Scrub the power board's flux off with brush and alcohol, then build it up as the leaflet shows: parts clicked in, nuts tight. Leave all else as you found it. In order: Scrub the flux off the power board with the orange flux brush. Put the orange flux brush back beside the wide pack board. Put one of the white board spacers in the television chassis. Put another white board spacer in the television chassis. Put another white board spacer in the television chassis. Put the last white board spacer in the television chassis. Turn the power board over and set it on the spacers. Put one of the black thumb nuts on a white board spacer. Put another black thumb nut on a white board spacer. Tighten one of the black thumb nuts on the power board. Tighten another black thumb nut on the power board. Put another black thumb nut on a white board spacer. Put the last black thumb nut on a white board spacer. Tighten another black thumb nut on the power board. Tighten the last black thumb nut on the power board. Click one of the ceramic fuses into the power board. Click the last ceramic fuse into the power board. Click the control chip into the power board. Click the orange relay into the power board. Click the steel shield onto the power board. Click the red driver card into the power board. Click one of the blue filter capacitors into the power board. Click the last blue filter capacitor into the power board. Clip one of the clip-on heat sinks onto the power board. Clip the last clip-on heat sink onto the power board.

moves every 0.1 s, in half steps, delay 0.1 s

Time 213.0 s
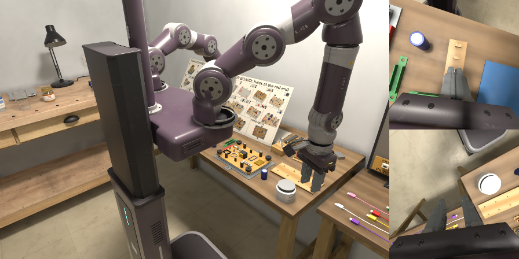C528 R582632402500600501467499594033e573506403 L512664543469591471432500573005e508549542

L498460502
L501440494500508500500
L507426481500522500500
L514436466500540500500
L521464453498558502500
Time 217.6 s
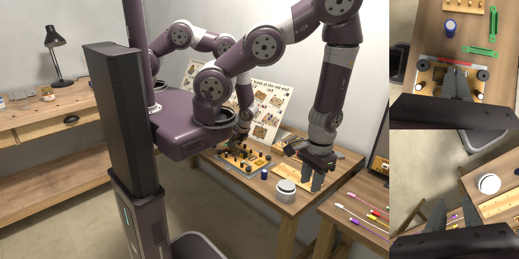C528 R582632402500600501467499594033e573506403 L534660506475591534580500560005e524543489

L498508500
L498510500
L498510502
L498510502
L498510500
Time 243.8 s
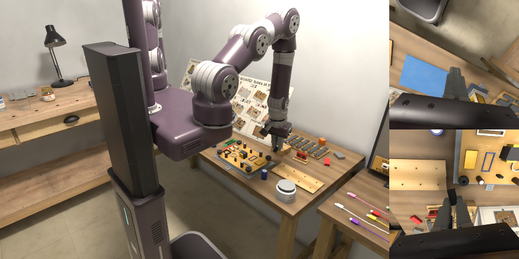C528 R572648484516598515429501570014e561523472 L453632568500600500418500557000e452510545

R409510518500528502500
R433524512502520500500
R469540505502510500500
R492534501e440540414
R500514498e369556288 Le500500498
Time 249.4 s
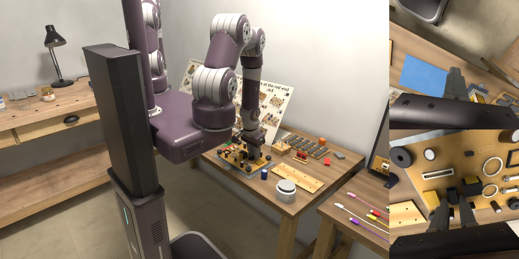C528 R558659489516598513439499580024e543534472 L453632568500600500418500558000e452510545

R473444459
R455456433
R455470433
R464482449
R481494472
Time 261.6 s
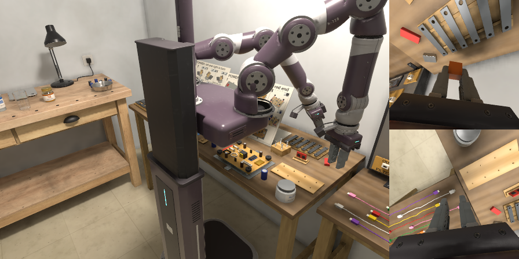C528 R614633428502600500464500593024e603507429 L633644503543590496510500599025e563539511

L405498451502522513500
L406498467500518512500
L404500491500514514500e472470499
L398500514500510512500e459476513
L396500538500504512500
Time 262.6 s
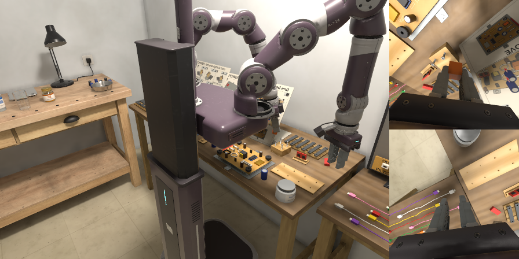C528 R614633428502600500464500593024e603507429 L584644515524597494521501598025e541525519

L409500569502488513500
L409500569502484513500
L411500569502482511500
L411500569502480511500
L411500568502476513500
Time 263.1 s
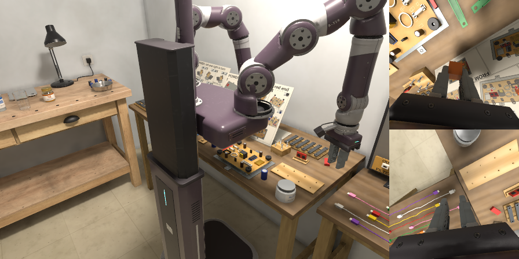C528 R614633428502600500464500593024e603507429 L558643537514599498503502600025e530521531

L409500569500472512500
L411500568500472512500
L411500568500472512500
L411500568500472512500
L411500568500472512500
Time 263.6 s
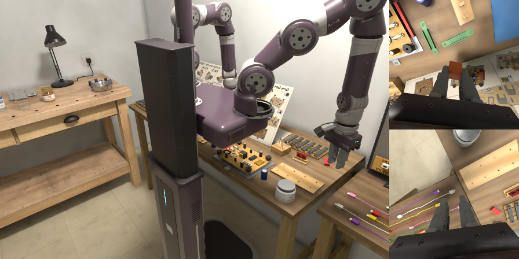C528 R614633428502600500464500593024e603507429 L538643554506600499480503598025e522518546

L421500557502474511500
L439502544503480509500
L461502526501488506500
L482500509
hold
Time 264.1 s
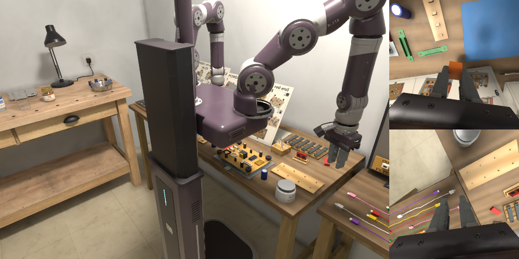C528 R614633428502600500464500593024e603507429 L524643564501600500465501594025e518517558

hold
hold
hold
R498498500
R504500499498504498500
R518504499496512497500
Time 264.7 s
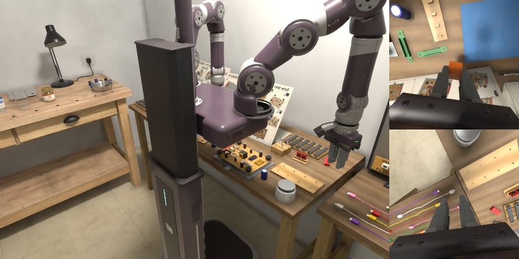C528 R615633428502600500465501594024e603507430 L525643564500600500465500594025e518517558

R535508500495522495500
R551512501492534490500
R567514502490544486500
R576516507491552484500
R578518516491560484500
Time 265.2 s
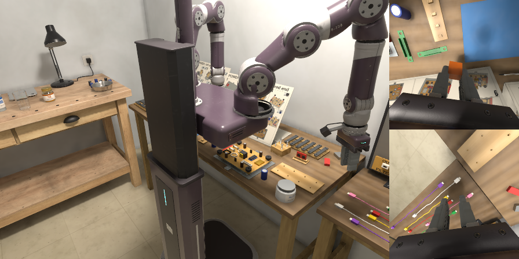C528 R629637429510599491500509600024e609513435 L525643564500600500465500594025e518517558

R580518528493568484500
R574520542497574483500
R565524556501574484500
R555526571504576487500
R540526584510576490500
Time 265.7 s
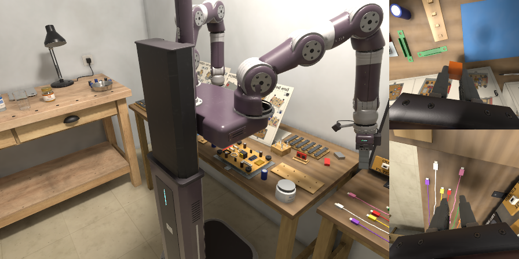C528 R648645442512597481564507576024e616524450 L525643564500600500465500594025e518517558

R528528596514574492500
R514528604517568497500
R506526607518560501500
R498522601520550502500
R494518590520542503500
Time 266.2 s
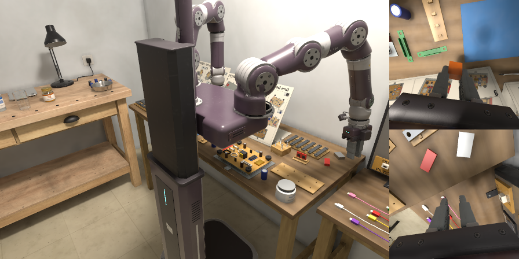C528 R652652470504599491597499526024e617535465 L525643564500600500465500594025e518517558

R493512574516534503500
R494508556514524502500
R496504532510512502500
R498500512504504501500
hold
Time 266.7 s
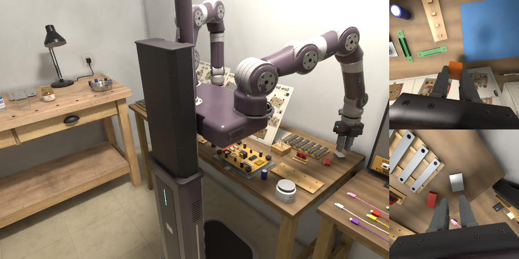C528 R651655483500600500600500507024e616539469 L524643564500600500465500594025e518517558

hold
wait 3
R496498501
hold
hold
hold
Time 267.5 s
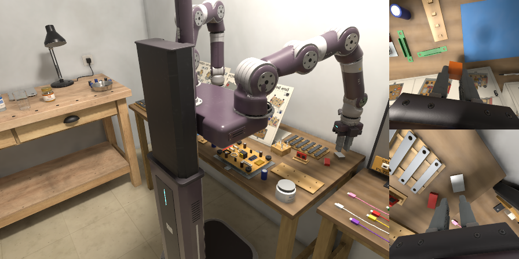C528 R650655483500600500600500507024e616538470 L524643564500600500465500594025e518517558

R508508514500500500522
R518518525500500500527
R517526521
R508528510
R502518502
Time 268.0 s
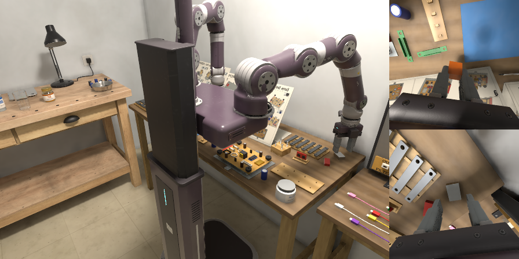C528 R654660487499600499600501507051e617546472 L525643565500600500465500594025e518517558

hold
hold
R497508508502500498490
R495520515
R496528511
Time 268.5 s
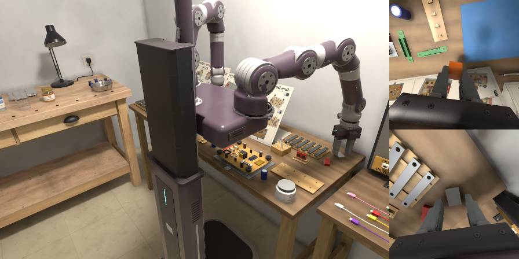C528 R653664490500600500600500507041e617549473 L524643564500600500465500594025e518517558

R499528504
R498516500
hold
R498498500
hold
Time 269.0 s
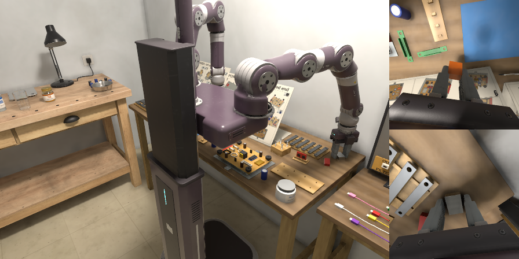C528 R653667490500600501600500507041e617553473 L524643564500600500465500594025e518517558

hold
R498498500500500500460
hold
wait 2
R498494498
R500478498
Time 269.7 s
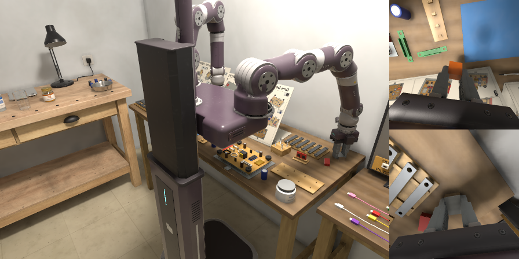C528 R653667490500600501600500507028e617553473 L524643564500600500465500594025e518517558

R496460499
R481452495
R462450487
R445446478
R436444470
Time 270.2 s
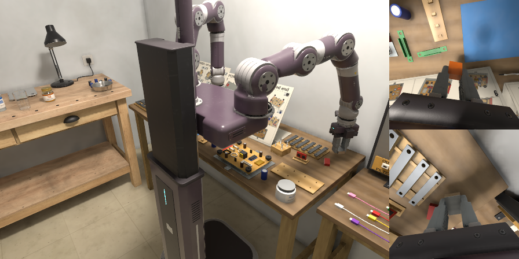C528 R646655487501600501600499507028e614537472 L524643564500600500465500594025e518517558

R444454474
R459466481
R478482488
hold
hold
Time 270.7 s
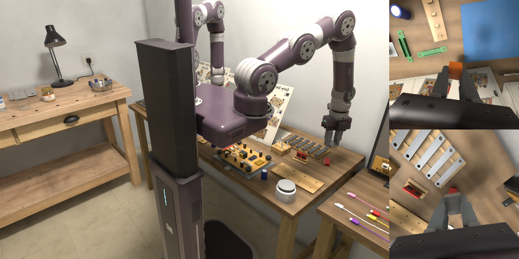C528 R637647483500600501600500507028e611527471 L524643564500600500465500594025e518517558

R498498500
hold
B493500500
B480500499
B466500499
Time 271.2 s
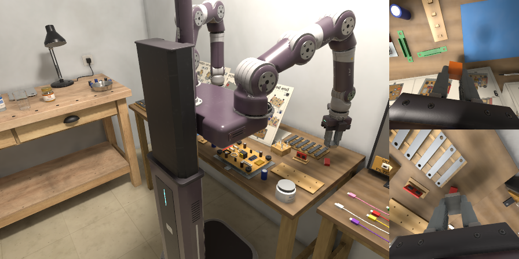C528 R636648482500600500600500507028e608527468 L524644564500600499465501594025e515517555

B455500499
B446501498
B441501498
B440500498
B443500498
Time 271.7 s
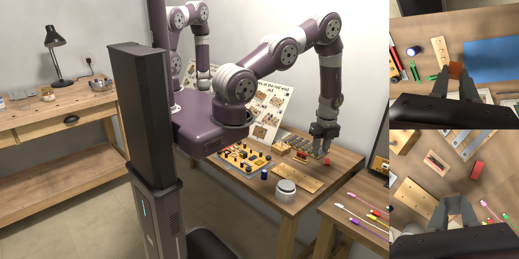C528 R613647464500600501600500506028e585527450 L501643546500600500465500594025e492517537

B449501498
B458500499
B469500499
B484500500
hold
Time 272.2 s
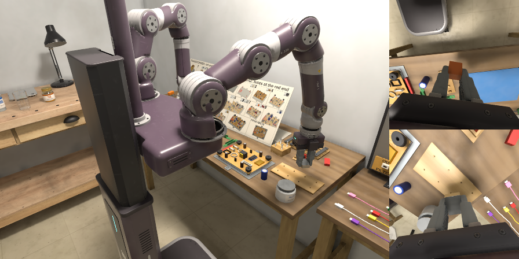C528 R595647449501600501600499506028e569527438 L483643532501600500466500594025e477517526

hold
hold
hold
L493496495500500500500
hold
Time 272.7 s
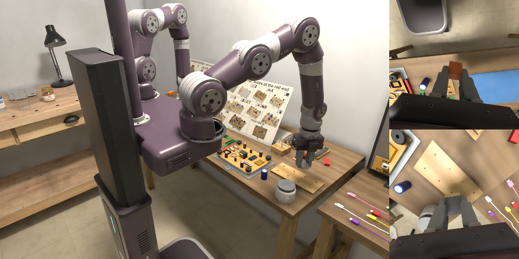C528 R595648450500600500600500506028e569527438 L484643532500600500466500594025e477517526

L498500500
hold
hold
hold
R486498508500480500500
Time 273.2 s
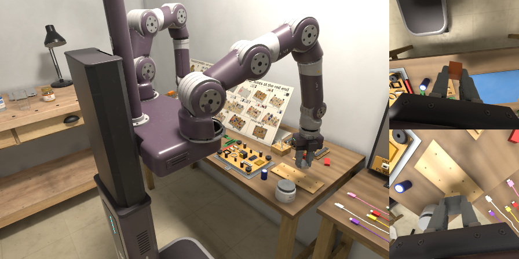C528 R595648450500600500600500506028e569527438 L483643532500600499466501594025e477517526

R476498518500460500500
R467498527500444500500
R460498531500432500500
R458498533500426500500
R460498533502426500500
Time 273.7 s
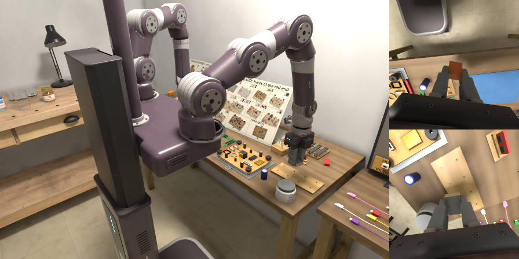C528 R588647456501600500586500551028e565525445 L483643532500600499466500594025e477517526

R458500533502426502500
R458500533500426502500
R460498533500426500500
R460498533502428500500
R458498533500426502500
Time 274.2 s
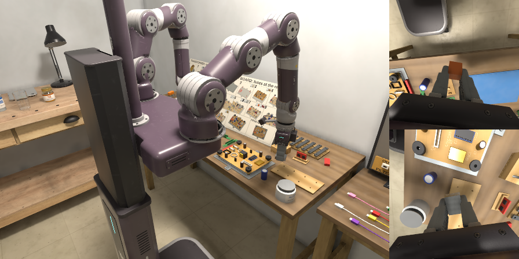C528 R577648466500600500531500595028e558524453 L483643532500600499466500594025e477517526

R460498533500426500500
R462498534502426500500
R460500533502426500500
R460510531500428502500
R465520528500434502500
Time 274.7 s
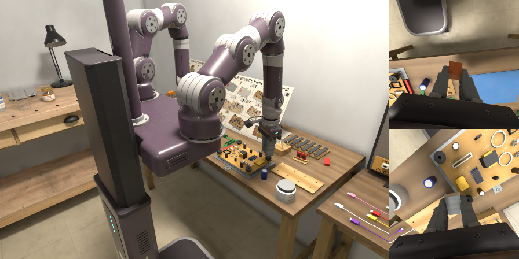C528 R565648476500600500461500592028e551525462 L483643532500600499466500594025e477517526

R476534518502460500500
R489542504502486500500
R500528500
R500508498
R498500498500500498500
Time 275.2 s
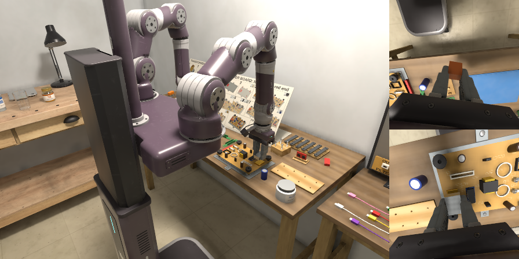C528 R562656479499600501439499580028e551532465 L483643533500600499466501594025e477517526

hold
R498498498500500500500
hold
hold
hold
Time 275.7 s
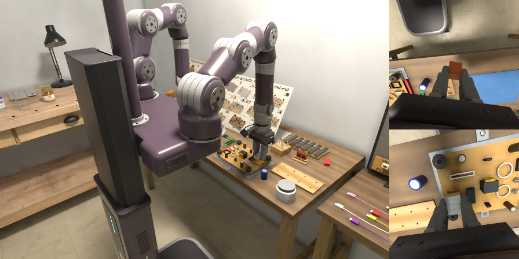C528 R561656479500600500439500579028e551532466 L483643533500600499466501594025e477517526

R501502496497498504500
R501508496495498505500
R500510498
R500508498
R498508498
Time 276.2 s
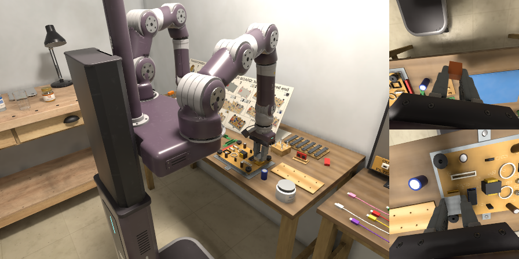C528 R562658479497600498439500579028e552534466 L483643533500600499466501594025e477517526

R498510498
R498510498
R498510498
R498510498
R500510498
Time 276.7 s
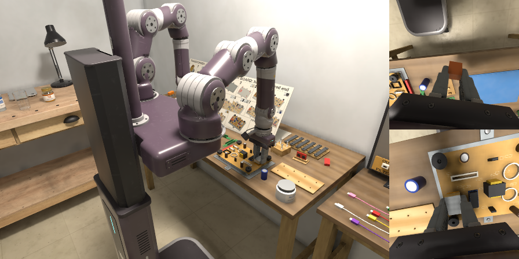C528 R562661479497600498439500579028e552537467 L483643532500600499466501594025e477517526

R500508498
R498510498
R498510498
R498512498
R498518498
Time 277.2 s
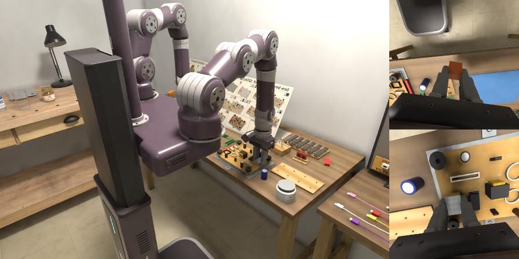C528 R562663479498600498439500579028e552539467 L483643532500600499466501594025e477517526

R498520498
R500500498500500500500
R500500498500500502500
hold
hold
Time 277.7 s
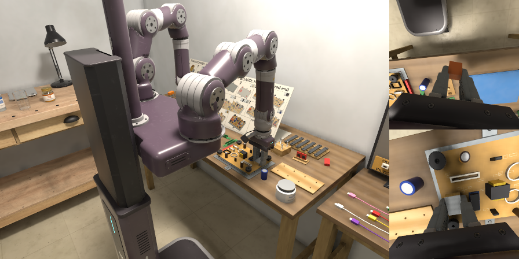C528 R562663479498600499439500579028e552539467 L483643533500600499466501594025e477517526

hold
hold
R498500498498500502510 L521500485503496494500
R498496498 L544500469506492489500
R498474498 L565500455511490484500
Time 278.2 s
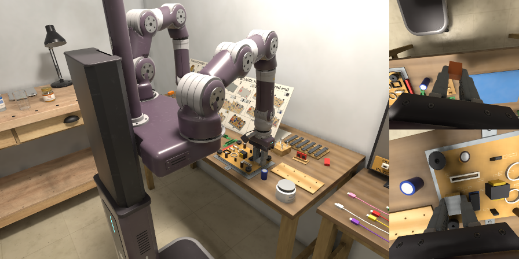C528 R562663479498600498439500579038e552538467 L488644530503600502463500593025e477518520

R501448494 L578500447512488478500
R503432474 L583498444512486476500
R502430454500502502500 L583498446510486475500
R505448438500504502500 L578498451510488477500
R507472428500504500500 L571498454510490479500e516516458
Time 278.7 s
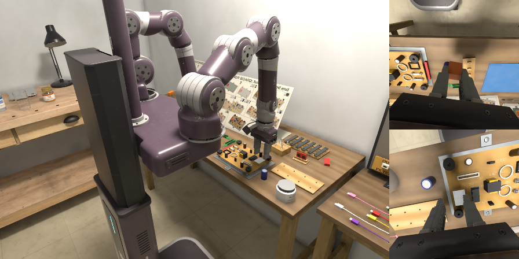C528 R562649472497600499440500580038e552523459 L507644517520597514452497588025e475524498

R508482418500504500500 L573500454510488477500e535514462
R510482408500506500500 L580500449510488475500
R510480400500506500500 L576508448510488477500
R506480397500506500500 L561526456507490481500
R506480399500508500500e518482420 L540542470504494487500e559546474
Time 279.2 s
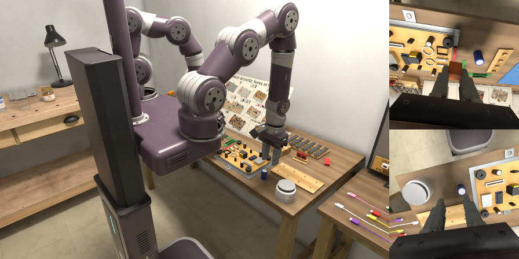C528 R566643448498600499444500583038e560516441 L527647504535590527441498581025e486531486

R505480401500510500500 L519546487
R507480402500512500500 L505538497
R507480404500512500500 L498518500
R507480404498512500500
R509476402498514500500
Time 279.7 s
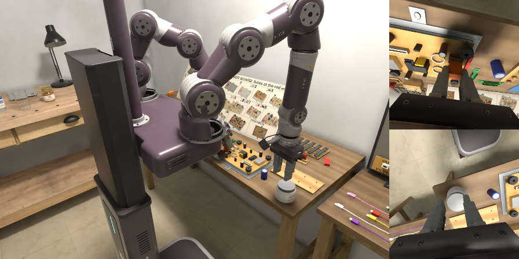C528 R568639420498600500452499588038e563512416 L531656501538588529440500580025e493538485

R513476403498516500500
R515476403498516500500
R515476413498512500500
R513480429498510500500
R506486452498508500500
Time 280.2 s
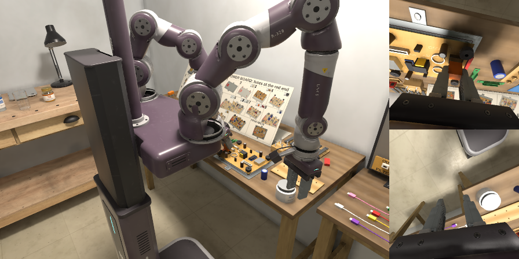C528 R571634394498600500464499593038e559508396 L531656501538588529440500580025e493538485

R502492478
hold
hold
R500498500
hold
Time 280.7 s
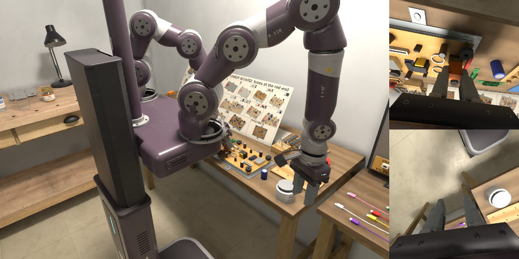C528 R572632390498600499466500594038e558507394 L531656501538588529440500580025e493538485

hold
L498498500
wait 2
L498500500
L498504500
L498506502
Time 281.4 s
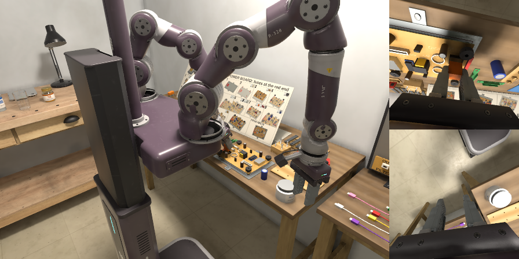C528 R572632390498600499466500594038e558507394 L531656501538588529440500580025e493538485

L498508502
L496510501
L496510499
L498510500
L498512500
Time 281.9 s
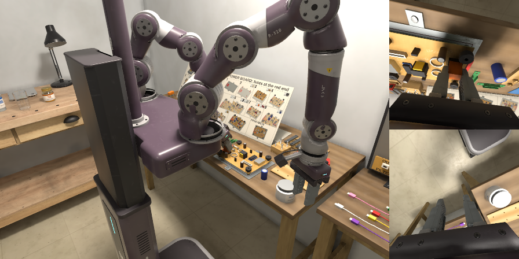C528 R572632390498600499466500594038e558507394 L531658501539587529440500580025e493541485

L498516500
L498518500
L498520500
L500500502500500500500
hold
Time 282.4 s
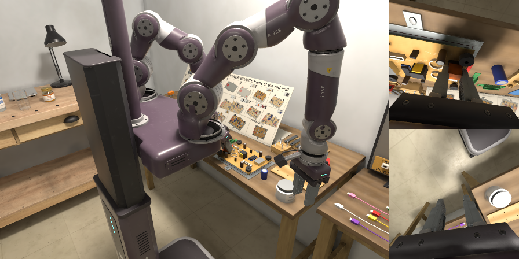C528 R572633390498600499466500594038e558508394 L531660501539587530440499580025e494542485

hold
L498500500
hold
hold
hold
hold
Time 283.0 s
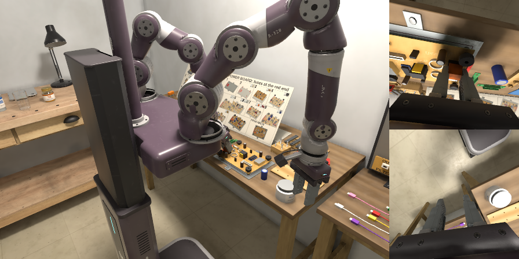C528 R572632390498600499466500594038e558507394 L531660501539587530440499580025e494542485

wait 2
R508502526500496500504 L498498500500500500510
R519508552500490500510 L498494500
R528512574500484500500 L500472502498500502500
R533514589500482498507 L495450507495500503500
R534514595500482498500 L475446528492500509500
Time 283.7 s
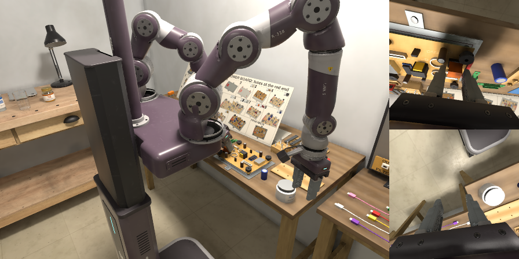C528 R577635402498600499458500591055e562510406 L531655501538588529440500580035e492536486

R534514595502482498505 L454454555487500516500
R536516598502482498500 L438470572484500522500
R536516598502482498504 L431486581482500523500
R537516598502484498500 L428492583481500525500
R536514596502486498500 L429492581483500525500
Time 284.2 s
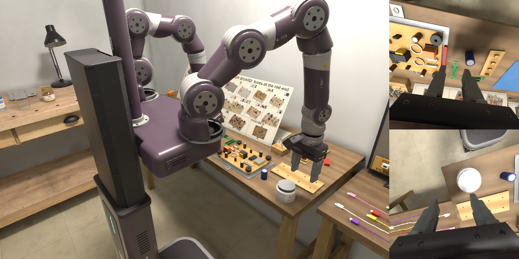C528 R587639429499600499444501583064e566517426 L517647518523596515441501581035e484525504

R534512585502490498500 L435492572484498524500
R530512574502492498500 L442494563486498520500
R528510572502494498500 L448496554489500518500
R530510574502494498503 L455496545491500515500
R531512579 L461500536492498513500
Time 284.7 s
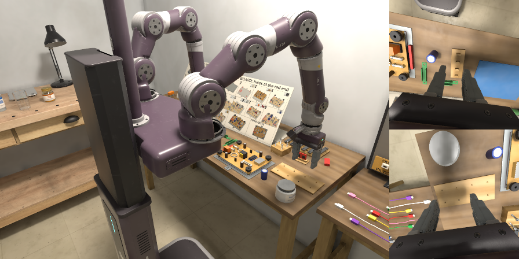C528 R596643451499600499437500578064e566526439 L503644536504600502441501580035e490519528

R534514585502496498500 L472502519494498509500
R537516592502496498500
R538516594502496498500 L492500499
R537514592502496498500
R526522570500496498500 L498500498
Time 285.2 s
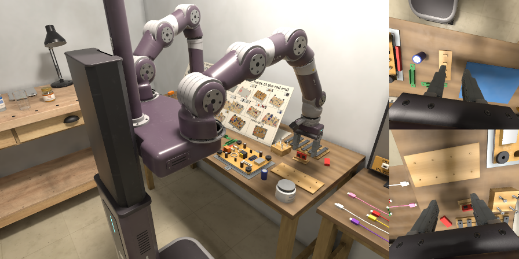C528 R606647476500600499434500575067e566541451 L499645540499600499440501580035e490519534

R515530541
R507522517
hold
hold
hold
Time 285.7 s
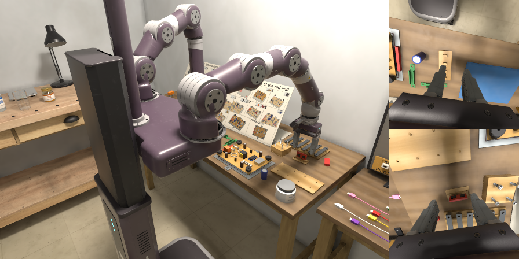C528 R609652484500600499433501574067e566549454 L499645540499600499440501580035e491519533

R500516510502498500489
R500536520502496500500
R500548514
R499548504
R498530500
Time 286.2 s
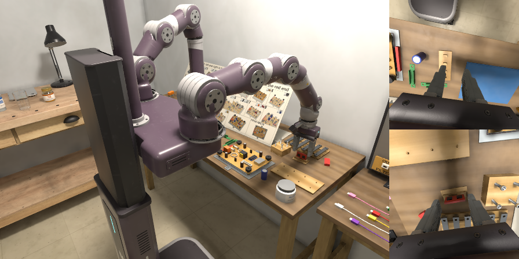C528 R610660487500600500432500573056e566560455 L499645540499600499440501580035e491519533

hold
hold
hold
hold
R498498498500500500460
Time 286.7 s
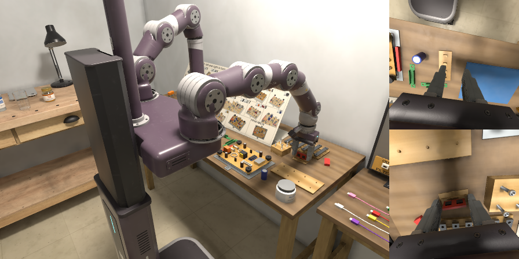C528 R610663487500600500432500573056e566561455 L499645540499600499440501580035e491519533

R498498498500500500460
R498498498500500500460
R498498498500500500490
R498484500500500500490
R498458500500500500490
